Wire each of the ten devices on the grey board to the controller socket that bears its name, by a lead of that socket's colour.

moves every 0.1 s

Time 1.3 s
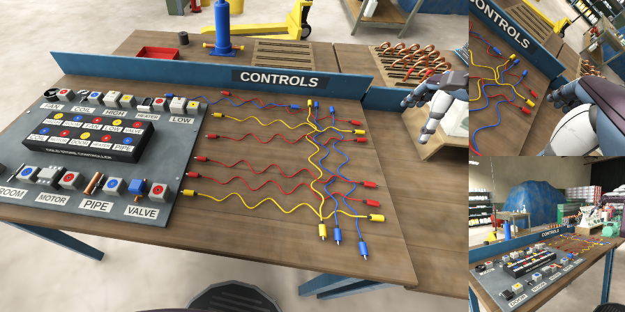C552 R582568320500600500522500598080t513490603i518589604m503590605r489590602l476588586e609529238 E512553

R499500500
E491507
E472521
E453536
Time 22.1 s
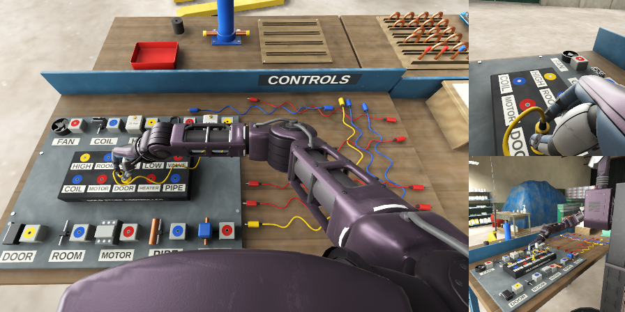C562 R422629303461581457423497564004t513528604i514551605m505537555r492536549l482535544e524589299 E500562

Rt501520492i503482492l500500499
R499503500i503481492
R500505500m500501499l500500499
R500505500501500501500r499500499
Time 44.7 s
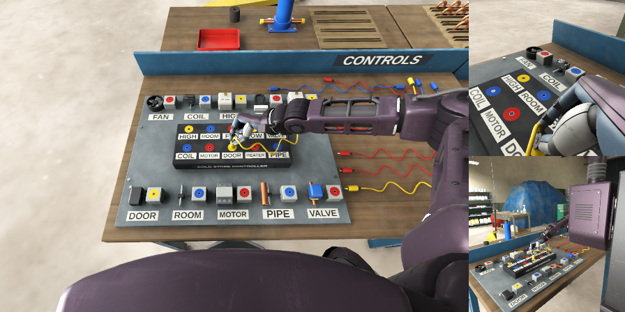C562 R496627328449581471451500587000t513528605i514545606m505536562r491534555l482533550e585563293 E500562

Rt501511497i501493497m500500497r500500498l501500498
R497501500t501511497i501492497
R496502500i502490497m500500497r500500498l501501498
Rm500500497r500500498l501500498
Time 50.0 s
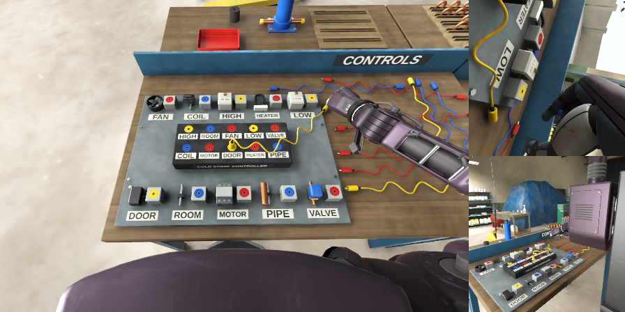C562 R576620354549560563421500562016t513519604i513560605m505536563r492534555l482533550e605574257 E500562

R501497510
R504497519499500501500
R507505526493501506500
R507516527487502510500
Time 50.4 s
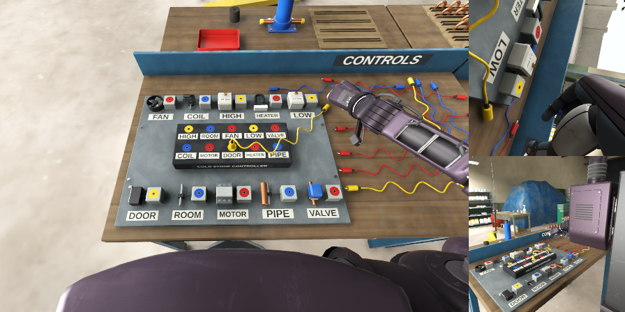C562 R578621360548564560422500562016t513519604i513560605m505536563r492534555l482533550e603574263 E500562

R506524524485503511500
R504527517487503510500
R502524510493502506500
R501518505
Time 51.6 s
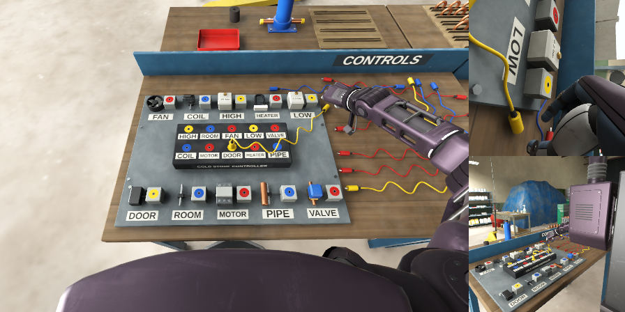C562 R579637370539579546424500565013t513521604i513558605m505536562r492534555l482533550e595576276 E500562

R496517508t500504499i500497499
R498515505t500498500i500501500
R500512501t500503499i500496499m500500499
R503507496t500507499i501493499m500500497r500500498l500500498
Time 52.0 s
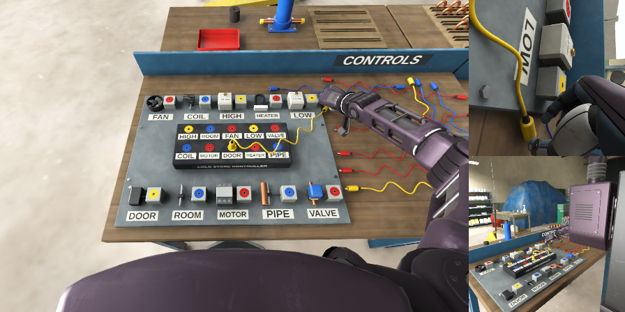C562 R579643372539579547424499565011t513523604i513556605m505537562r492534555l482533550e591578279 E500562

R505505493t500509498i501491498l501500498
R506505493m500500497r500500497
R505505494t500494502i499507502m500500502r500500502l500500502
R503507495i499510502m500500502r500500502l500500502
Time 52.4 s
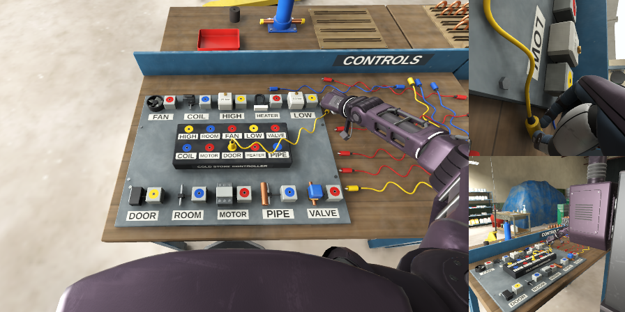C562 R581645370539579547424499565001t513530602i513550604m505537559r492534553l483533548e592578278 E500562

Rt500490502i499513502
R498496499i500506500m500500501
R496485498i500501500m500500501
R495477497t500498500
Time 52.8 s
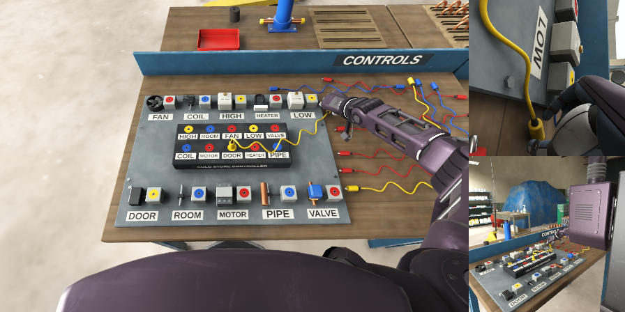C562 R581644369539579546424500565016t513521604i513561605m505537562r492534555l482533550e593578277 E500562

R494474497
R495478498
R495483498
R497490499
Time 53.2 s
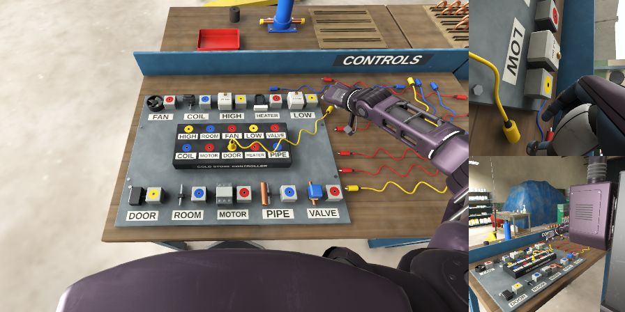C562 R580635369539579546424500565016t513519605i513560605m505537562r492534555l482533550e596575275 E500562

hold
hold
hold
R499506498502499498500t500503500i500497500
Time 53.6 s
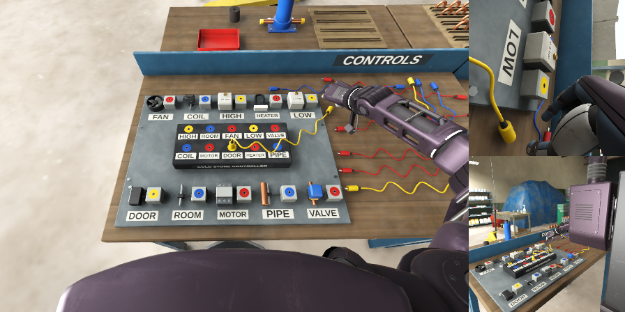C562 R580634369539579547424499565016t513519605i513560605m505537562r492534555l482533550e596575275 E500562

R500512498505497495500t501508499i501493499m500500499r500500499l500500499
R501517498507496494500t500503500i500498500m500500501r499500500l499500500
R501518499507496495500t500506499i500494499m500500499r500500499l500500499
R501517500504497497500t499498500i499501500m500500501r500500501l500500501
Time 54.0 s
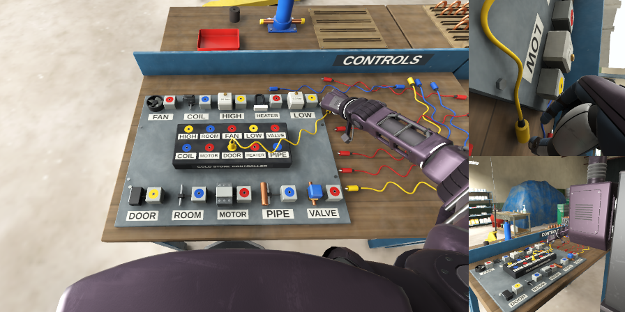C562 R580642369542572555421500561007t513525604i513554605m505537562r492534555l482533549e595580273 E500562

R502513500
R507507496
R512503491
R512502489
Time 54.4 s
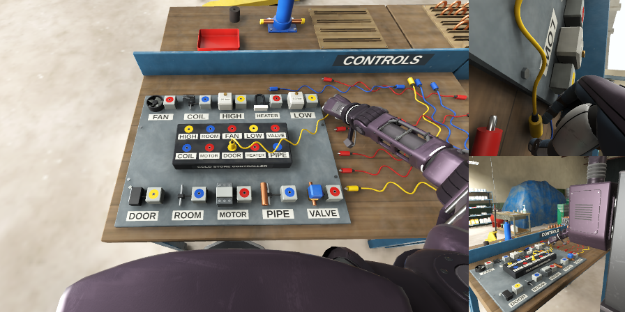C562 R584644367542572556420500560011t512523604i512556605m506537563r492534556l482533550e595580272 E500562

R509504491
R505506495i500501500
R503507497
R501507498i501498500
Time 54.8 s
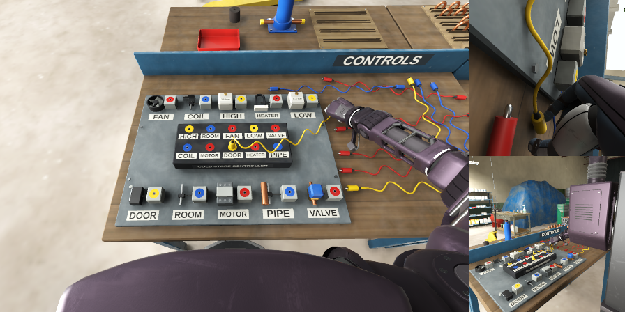C562 R586645366542571557420499560013t512523604i512561605m506537563r492534556l482533550e596580272 E500562

Ri501496500
Ri501494500
hold
Ri502492500
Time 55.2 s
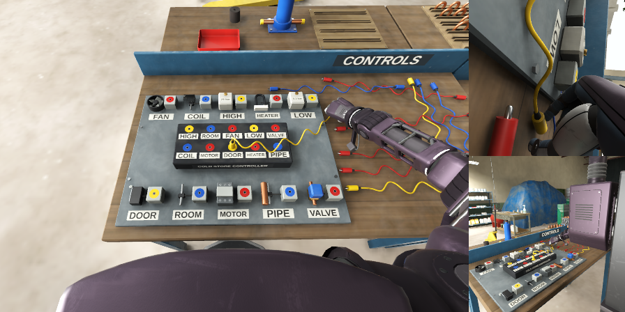C562 R586645366541571557420499560014t512522604i512561606m506537563r492534556l482533550e596580272 E500562

Ri502491499
Rt500497500i502493499
R501501499498500498500
R500495498
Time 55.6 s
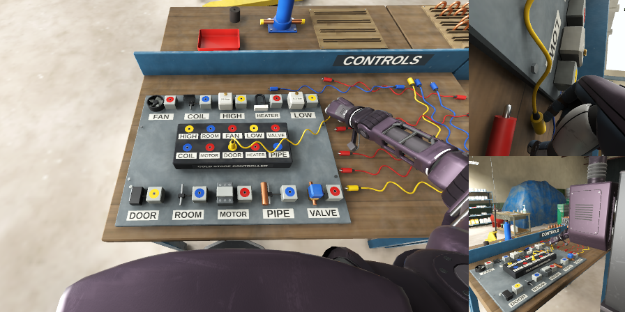C562 R586645365542571556420500560015t512520604i512558605m506537563r492534556l482533550e596580271 E500562

R497487498498501498500i502494499
R493479498
R492477498i500503500
R493482498i499505500
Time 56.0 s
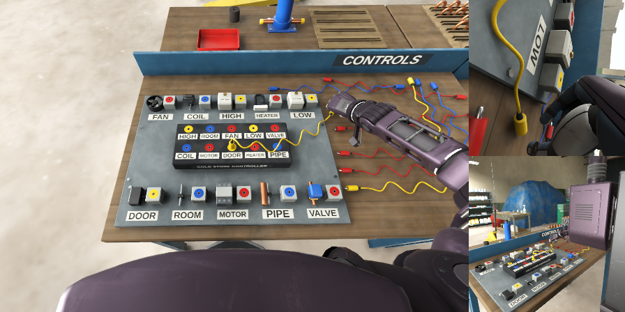C562 R584638365543572555421502561014t512519604i514555605m506537563r492534556l482533550e598578269 E500562

R496491499
hold
R499499500
hold
R499500500
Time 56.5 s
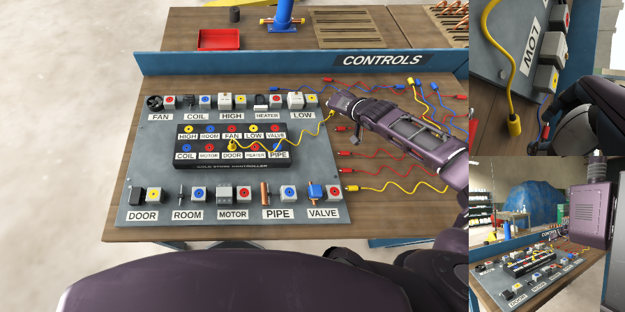C562 R583636365543571555421502561016t512520604i513559605m506537563r492534556l482533550e599577269 E500562

R499506501503500504500
R498512503507501507500
R499517503509502509500
R499519503509502509500
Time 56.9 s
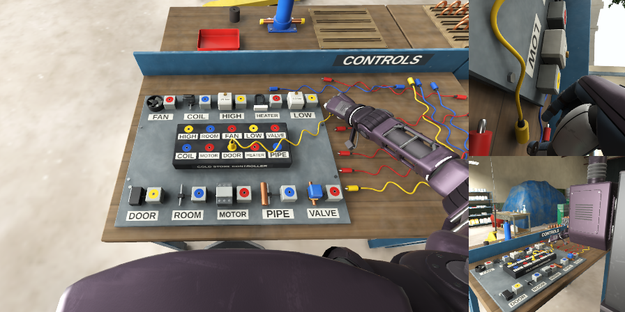C562 R583642366537570561422488562016t512520604i513559605m506537563r492534556l482533550e597582268 E500562

R500517503506502506500
R500515502
R500509501
hold
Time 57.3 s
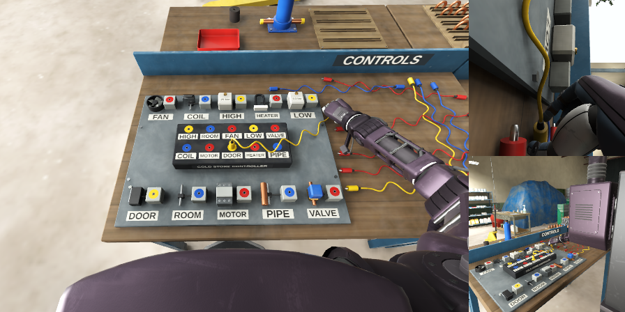C562 R583647367535569563423483562016t512520604i513559605m506537563r492534556l482533550e593587268 E500562

Ri500500501
Rt501504501i500497501
Rt501504500
Rt501504500i500494500
Rt500505500i500494500
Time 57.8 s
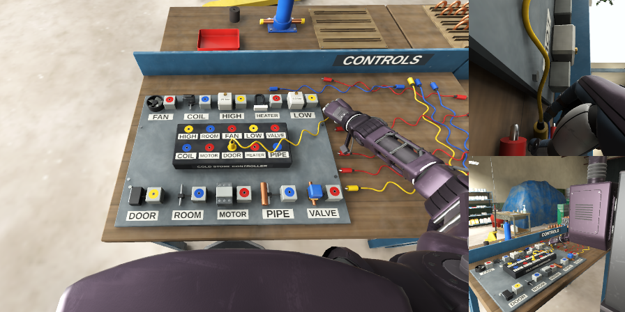C562 R583647367535569563423483562011t512523604i513556606m506537563r492534556l482533550e593587268 E500562

Rt500504500i500494500
Rt500504500i500494500
Ri500496500
Rt501504499i501494498m500500499r500500499l500500499
